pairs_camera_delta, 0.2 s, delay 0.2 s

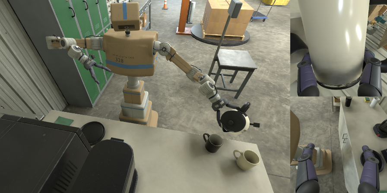R -284 -140 996, 73 64 24, -34 64 -69, 126, tips 0 -74 146, 0 74 147. L 502 137 827, 61 78 -10, 70 -60 -39, 119, tips 0 65 148, 0 -71 146. Camera 1780, -2 -71 -70

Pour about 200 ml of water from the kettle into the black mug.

R: position x=+0 y=+0 z=+0 rotation rx=+0.0 ry=+0.1 rz=-0.1 | L: position x=-5 y=-17 z=-15 rotation rx=+4.3 ry=+4.1 rz=-5.0 grip=-15 thumb thumb_x=+0 thumb_y=-27 thumb_z=+2 index index_x=+0 index_y=+52 index_z=+3
